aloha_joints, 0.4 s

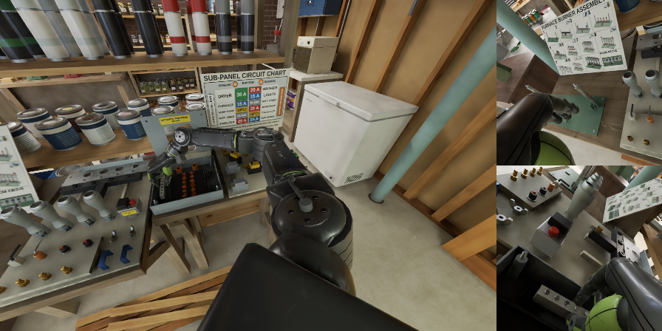R joints 70 58 -72 75 109 -51 -41, 578 -310 879, 7 12 -99, 68 72 14, 1, tips 15 36 124, 16 61 125, 7 45 62, -10 43 56, -22 42 51. L joints 102 30 -68 84 67 -96 49, 574 137 1146, 0 0 -100, -100 0 0, 96, tips 15 12 123, 21 -106 124, 4 -106 125, -13 -107 122, -28 -104 102. Torso joints 377. Base. Head -61 40. Camera 64 -76 1356, 37 -67 -64, -88 -48 0
[1.772, 0.523, -1.181, 1.474, 1.174, -1.679, 0.855, 1.00, 0.015, 0.012, 0.123, 0.021, -0.106, 0.124, 0.004, -0.106, 0.125, -0.013, -0.107, 0.122, -0.028, -0.104, 0.102, 1.214, 1.012, -1.262, 1.313, 1.899, -0.895, -0.717, 0.01, 0.015, 0.036, 0.124, 0.016, 0.061, 0.125, 0.007, 0.045, 0.062, -0.010, 0.043, 0.056, -0.022, 0.042, 0.051, 0.377, 0.000, 0.000, 0.000, -1.066, 0.697]

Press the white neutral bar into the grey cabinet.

[1.772, 0.524, -1.181, 1.474, 1.174, -1.678, 0.855, 1.00, 0.015, 0.012, 0.123, 0.021, -0.106, 0.124, 0.004, -0.106, 0.125, -0.013, -0.107, 0.122, -0.028, -0.104, 0.102, 1.202, 1.022, -1.264, 1.340, 1.886, -0.868, -0.706, 0.00, 0.016, 0.048, 0.120, 0.018, 0.051, 0.122, 0.007, 0.045, 0.062, -0.011, 0.042, 0.056, -0.021, 0.042, 0.051, 0.377, 0.000, 0.000, 0.000, -1.066, 0.697]
